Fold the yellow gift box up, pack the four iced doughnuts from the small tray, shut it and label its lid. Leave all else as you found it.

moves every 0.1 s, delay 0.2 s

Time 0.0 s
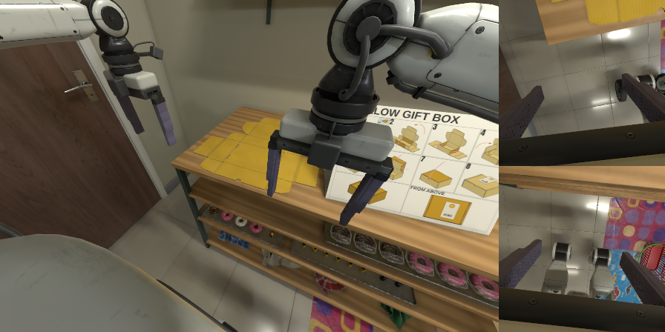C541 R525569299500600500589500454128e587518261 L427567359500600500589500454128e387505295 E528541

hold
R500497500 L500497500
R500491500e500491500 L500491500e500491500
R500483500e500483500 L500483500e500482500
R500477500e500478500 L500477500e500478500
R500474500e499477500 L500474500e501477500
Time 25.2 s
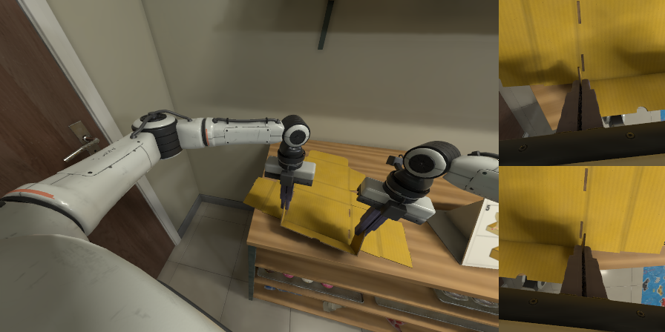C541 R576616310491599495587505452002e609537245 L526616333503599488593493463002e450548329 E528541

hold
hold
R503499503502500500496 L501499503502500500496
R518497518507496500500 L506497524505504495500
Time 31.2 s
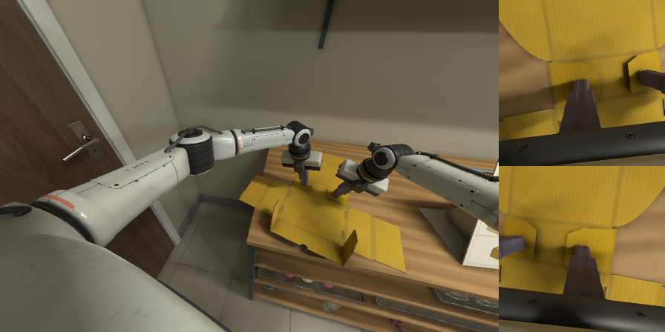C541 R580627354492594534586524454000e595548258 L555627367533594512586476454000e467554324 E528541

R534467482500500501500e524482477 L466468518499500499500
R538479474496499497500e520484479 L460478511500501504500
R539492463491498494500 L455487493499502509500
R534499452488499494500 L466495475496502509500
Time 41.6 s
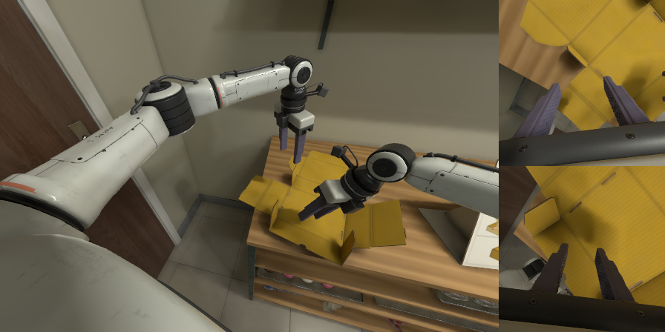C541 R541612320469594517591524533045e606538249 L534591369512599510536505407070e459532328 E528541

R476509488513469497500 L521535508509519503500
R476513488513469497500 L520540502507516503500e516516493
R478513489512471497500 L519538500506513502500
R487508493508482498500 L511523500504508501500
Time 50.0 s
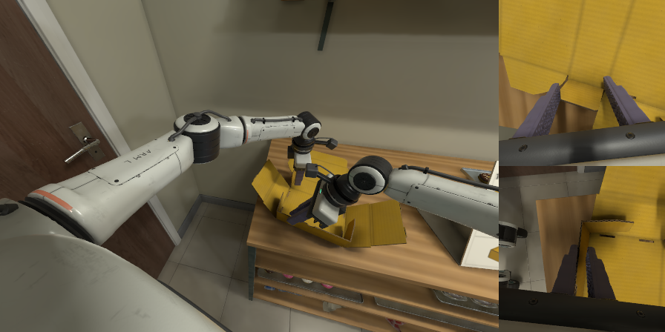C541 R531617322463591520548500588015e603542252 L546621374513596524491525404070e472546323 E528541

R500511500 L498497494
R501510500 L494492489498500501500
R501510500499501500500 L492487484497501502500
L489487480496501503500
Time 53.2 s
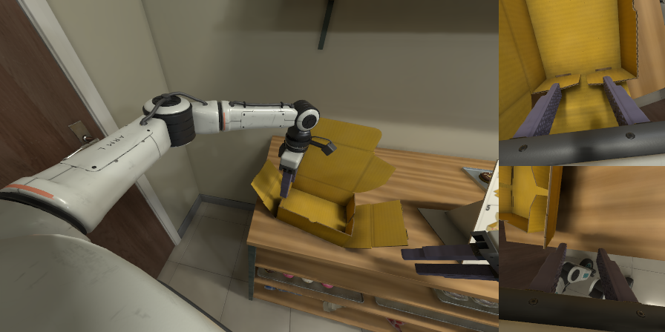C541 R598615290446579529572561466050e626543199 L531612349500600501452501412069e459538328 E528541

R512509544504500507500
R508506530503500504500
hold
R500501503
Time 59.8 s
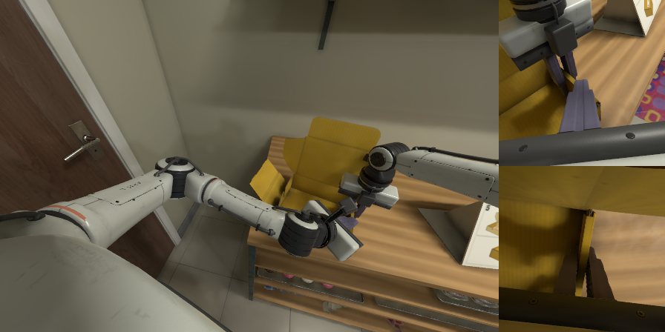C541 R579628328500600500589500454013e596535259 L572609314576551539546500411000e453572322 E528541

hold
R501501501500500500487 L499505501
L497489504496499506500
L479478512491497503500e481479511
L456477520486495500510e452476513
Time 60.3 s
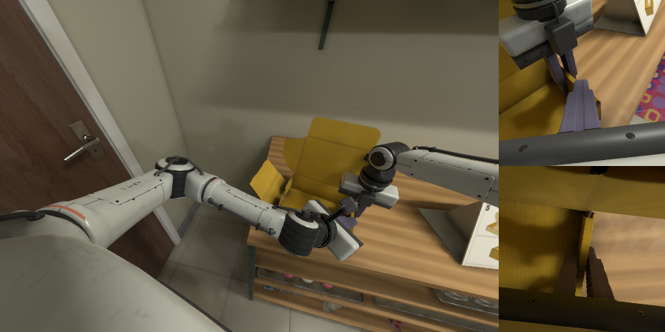C541 R579627328500600500589500454013e595535259 L571609314575554539546500411000e453571322 E528541

R498500500 L448481528482494501507
L451483534480494503512
L454484537479494505500
L456484540479493506509
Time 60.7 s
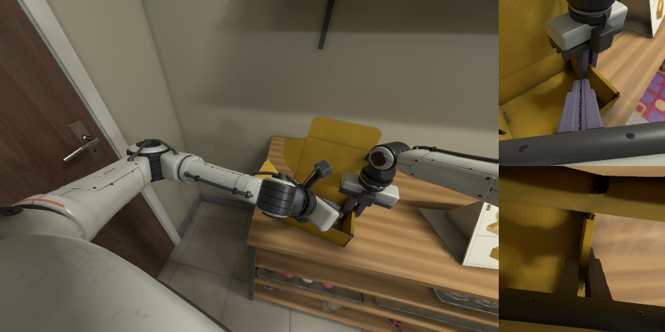C541 R579627328500600500589500454009e595535259 L558601320572561534551487415001e437561326 E528541

L458483542479492507500
L458485541478493507505
L457494539476496505500
L455503537475498503504
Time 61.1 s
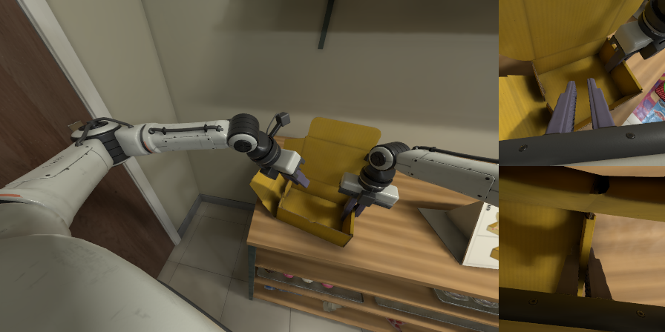C541 R579628328500600500589500454009e595535258 L536592340563576517563464431019e419550325 E528541

L456508534476499502500
L458510533476500502506e509502503
R501500500 L461516530479501500500e514505504
L463524527483501498506e517510504
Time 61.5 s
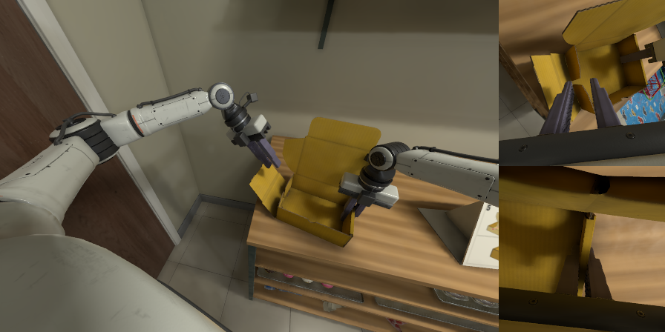C541 R579628328500600500589500454009e595535258 L516592357558581490568446450028e414548324 E528541

L470537520489500497500e514515502
L480545512494499495500e508518499
L499542500e506519498
L519531491501500501511
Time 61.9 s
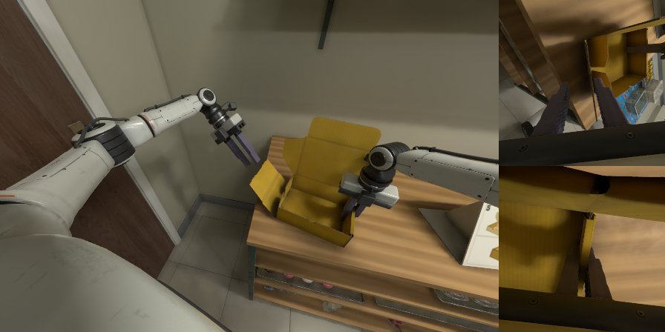C541 R579628328500600500589500454009e595535258 L501600367560574469565433465040e420553325 E528541

L526509487504500506500
L521489489506499511506
L519479491507499512500
L521480490507500512504
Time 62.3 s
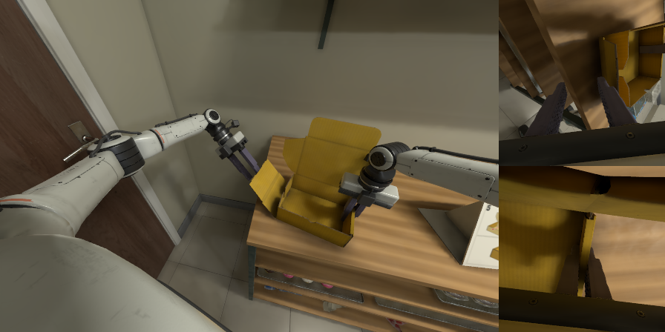C541 R579628327500600500589500454009e595535258 L505615365560573468565432466051e423558324 E528541

L523483489506500512500
R500500500500500500510 L525486487506500511503
R500500500500500500505 L525489486506500511500e526482507
L526493486506500512500
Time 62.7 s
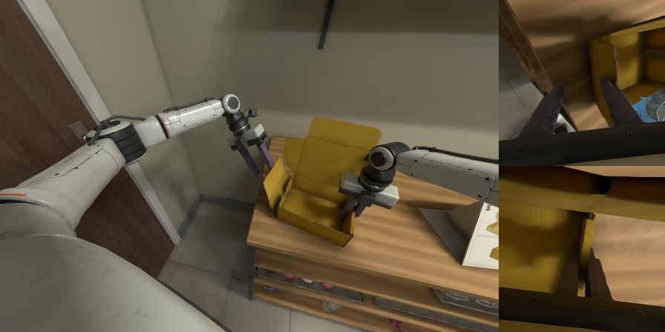C541 R579628328500600500589500454009e595535258 L514606361545586477577449460061e427550327 E528541

L527501486505500510500
L526510486504500508500
L522520488504500508500
R499500500500500500506 L518527490504501509486
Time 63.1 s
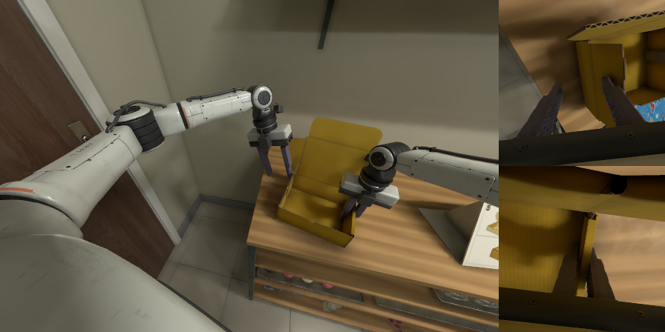C541 R579628328500600500589500454014e595535258 L524603356531594484583465457063e440544329 E528541

R499496500 L512527493504501510500
R500491500 L508521496505500510477
R500475500e501483498 L504521498505500510500
R500459501e501474496 L500526500505500510495
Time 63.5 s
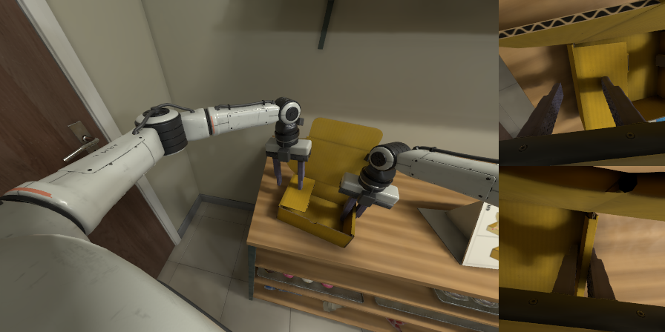C541 R579627327500600500589500454015e595535258 L534612351516598491587482455056e453545328 E528541

R493456502503496503500 L498530500504500508500
R483461502508490506500 L496530501503500505484
R471467505514483510500 L494521502501500503500
R460472507518478513493 L493514502500501502490
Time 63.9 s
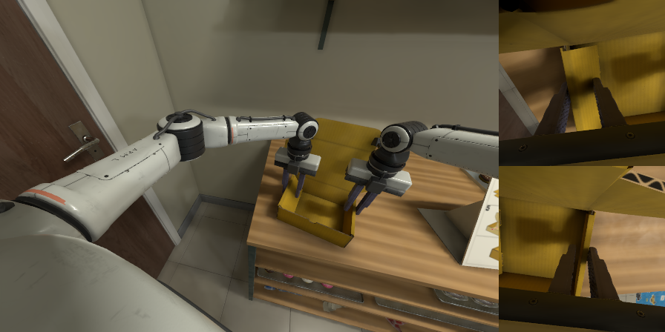C541 R578612328498600502590503456020e597526256 L535622350502600499589497454036e463547326 E528541

R459485506523481507500e522495474 L491512503499500502490
R459496505528487499487e516489477 L489511503499500502490
R460500503527491497500e506486487 L489511504
R465501501523493497500e500488495 L491510503500500503490
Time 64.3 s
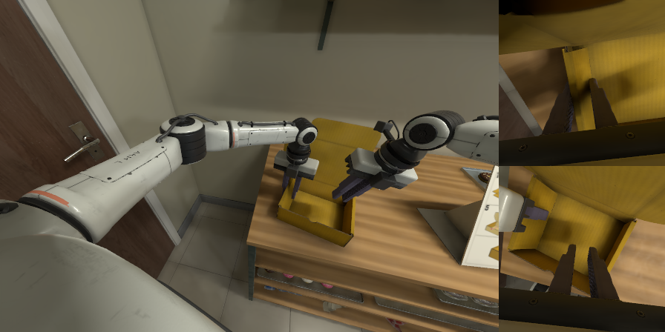C541 R562600330482594527596523486020e606522246 L534624351502600500589499454023e463548327 E528541

R470502500520494496500 L493510502500500503490
R469503502519495496495 L493509502500500503490
R466505507520496495500e500541513
R464506513521497493500
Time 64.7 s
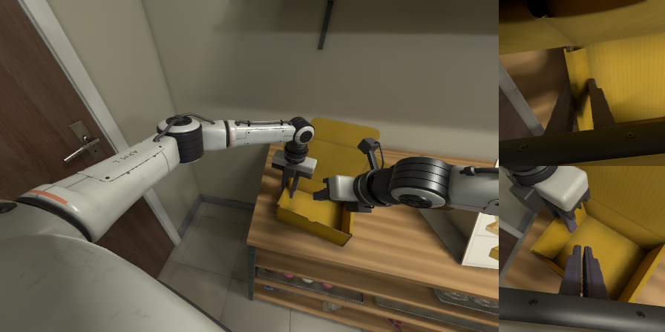C541 R547600330482580558598518505004e608518243 L533624352502600500589498454020e462548327 E528541

R464508521519499492500
R465511525514500493500
R479508516508501495500 L494509502
R494502506
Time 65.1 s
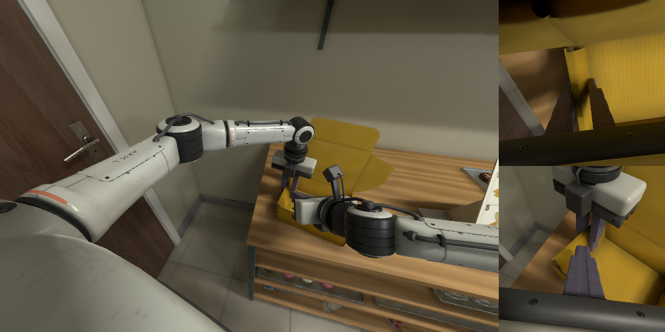C541 R533603334485563576599507513000e603536252 L533624352502600500589498454020e461549327 E528541

hold
hold
R501501501 L500501501500500500500
hold
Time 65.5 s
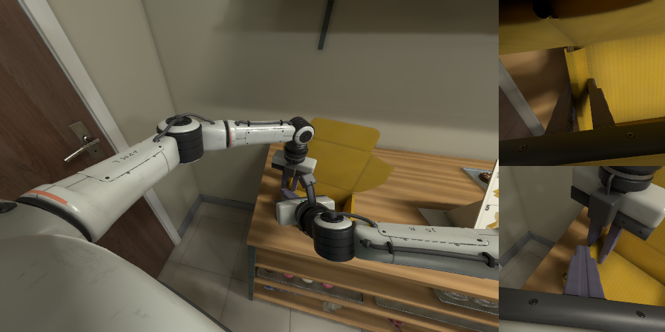C541 R525605339490556582599500513000e597542257 L533624352502600500589498454020e461549327 E528541

hold
hold
L500500500500500500500
hold
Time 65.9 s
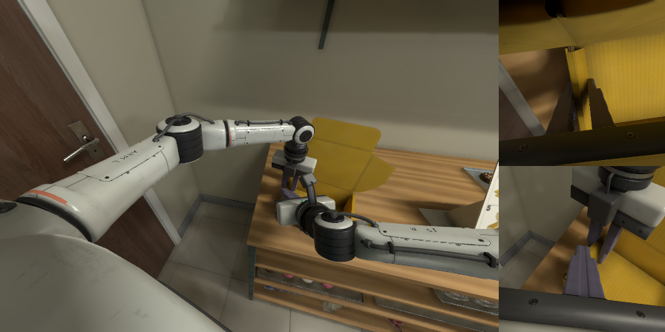C541 R525605339489556582599500513000e598541256 L533624351503600499589497454018e461548326 E528541

hold
L500500500500500500490
hold
hold
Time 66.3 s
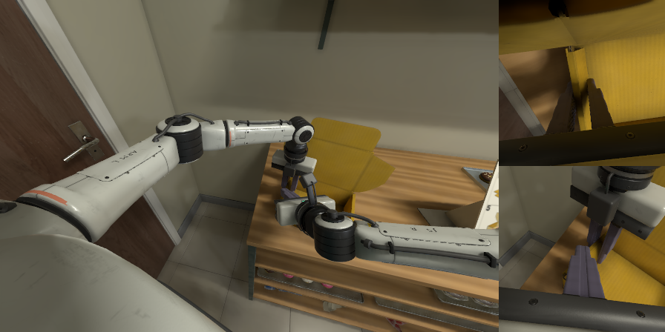C541 R525605339489556582599500513000e598541256 L533624351503600499589497454017e461549327 E528541

L500500500500500500508
R500500500 L500500500500500500490
R500499500
L500501500500500501503
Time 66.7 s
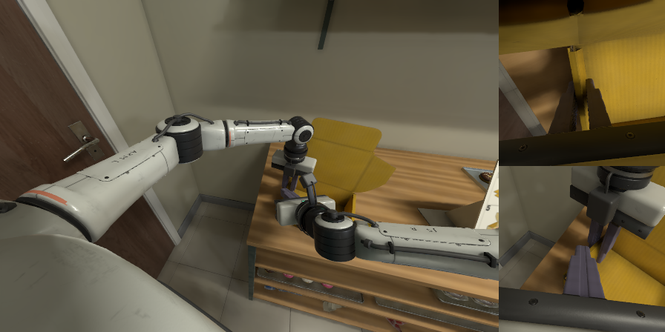C541 R525605339489556582599500513000e598541256 L533624351503600499589497454013e461549327 E528541

hold
hold
R500500500 L497505500500500501500
R499500499 L495508501501500503508
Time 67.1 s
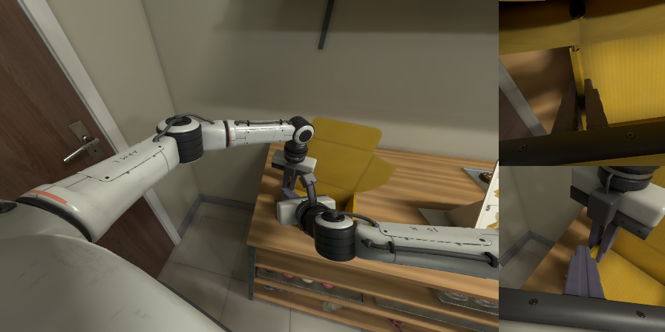C541 R525605339489556582599500513000e598541256 L533624352503600499589497454009e461549327 E528541

R499499499 L496506501
hold
L499502500
R500500500 L500503500
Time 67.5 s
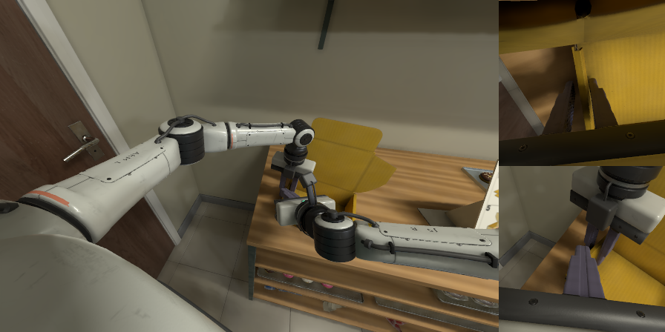C541 R525605338489556582599500513000e598541256 L532626352500600500589500454023e462549326 E528541

L500504499
L500503499500500500476
hold
hold
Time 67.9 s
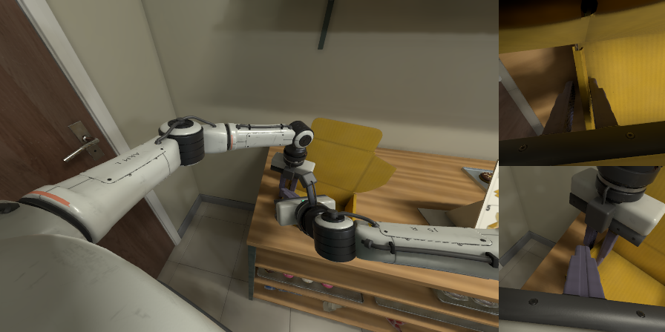C541 R525605338489556582599500513000e598541256 L532627352500600500589500454023e462550326 E528541

L500499500
L500498500
hold
L500498500
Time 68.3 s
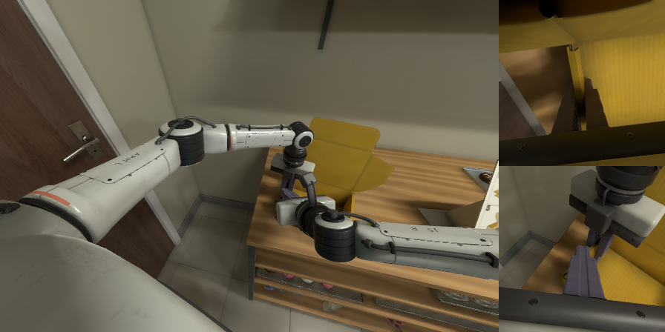C541 R525605338489556582599500513000e598541256 L532628352500600500589500454009e462550326 E528541

hold
hold
hold
hold
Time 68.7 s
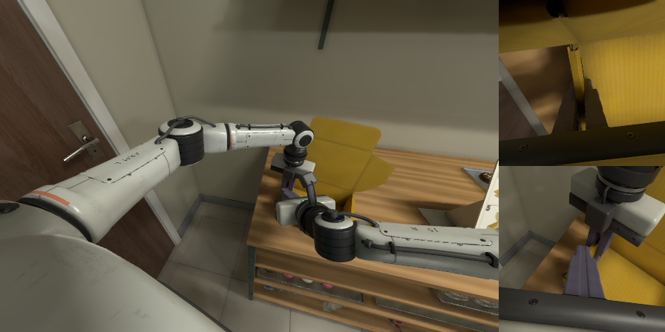C541 R525605338489556582599500513000e598541256 L532627352499600500589500454008e462550326 E528541

hold
R499499499
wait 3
R500511499 L501500500
R500522498 L501501500500500499510
R501521497 L500501500500500499504
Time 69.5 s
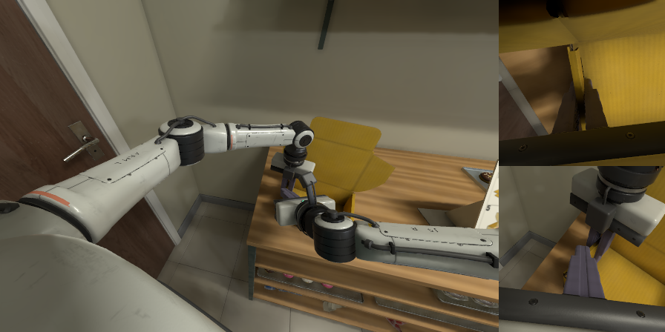C541 R525604338489556582599500513000e598541256 L532627352500600500589500454008e462550326 E528541

R501518496 L500499500
R501520495
R501520496e500504500
R501521496e499502501
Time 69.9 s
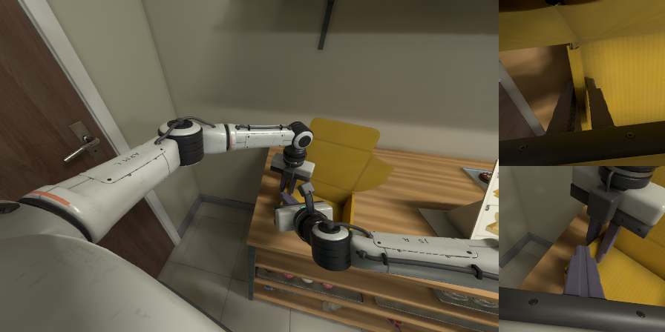C541 R525609338489553584599500513000e598547256 L532628352501600500589500454012e462550327 E528541

hold
hold
hold
hold
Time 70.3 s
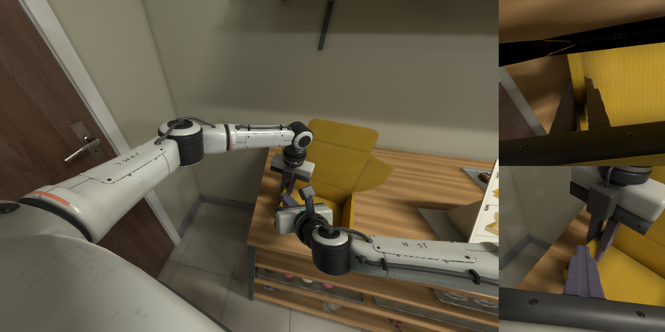C541 R525610338489552585599500513000e598548256 L532628352501600500589500454013e462550327 E528541

hold
L500502503
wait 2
L501501501
hold
R500515497 L500501501500500500496
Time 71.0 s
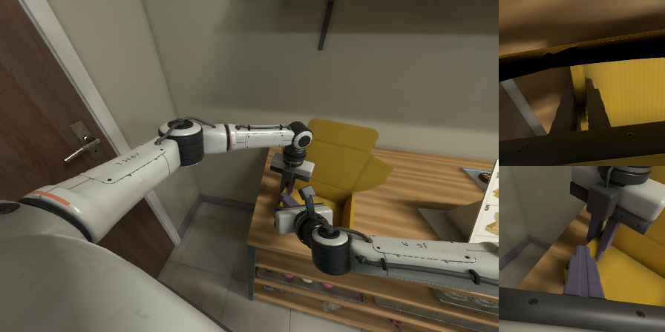C541 R525610338489552585599500513000e598548256 L532628352501600500589500454012e462550327 E528541

R499500501
R501484501495500501500e502477501 L500501502500500500494
R513475485493501506500 L500500501
R528476464490503510510
